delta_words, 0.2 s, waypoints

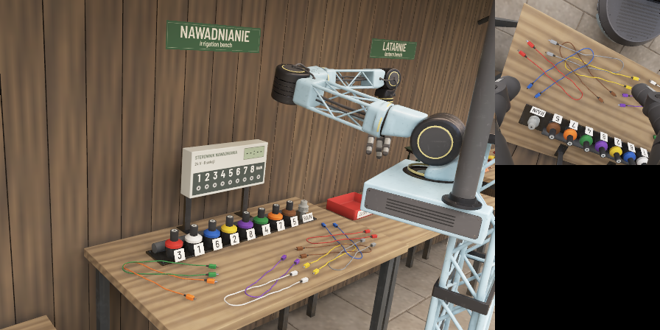R 572 414 1803, 10 99 -6, -43 -2 -90, 131, tips 0 -79 176, 30 125 157, 0 75 178, -30 125 157. Camera 868, 2 28 96, 100 -8 0

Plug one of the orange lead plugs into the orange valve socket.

R left 44 down 23 near 28 tipnear 5 ccw 9 tipright 4 close 15t500507500i500500500m500490500r500500500
